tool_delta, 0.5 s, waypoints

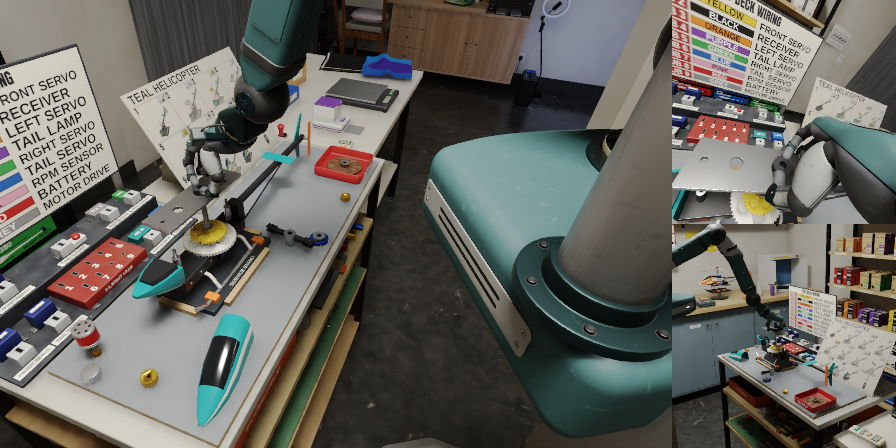R -219 408 583, -21 96 -17, -64 0 76, 10, tips 18 29 107, 19 63 109, 6 45 63. Base. Camera 604, 3 63 78, 100 -5 0

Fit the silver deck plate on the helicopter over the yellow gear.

R490500533502493491490t501519489i503481488m500500500 B500500500
